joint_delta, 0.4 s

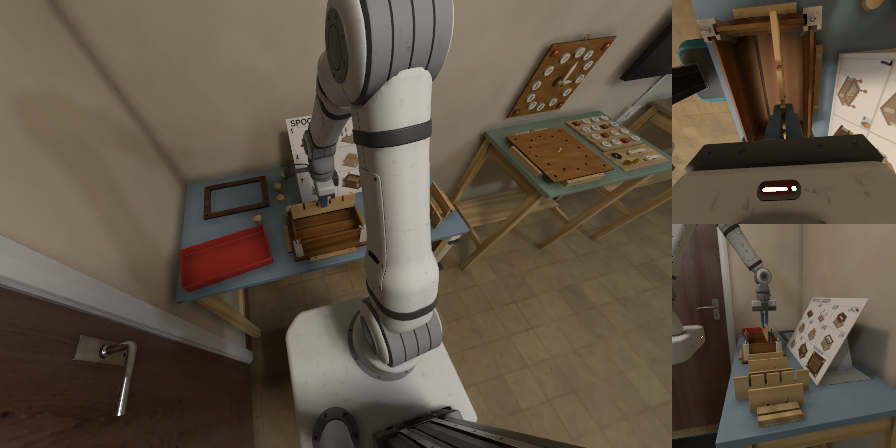R joints -6 22 124 0 34 -85, 481 42 136, 0 0 -100, 100 1 0, 5. Torso joints 538. Base. Camera -7 132 738, 54 -15 -83, -26 -97 0

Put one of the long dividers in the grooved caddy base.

R500508504500489500495 B500500500
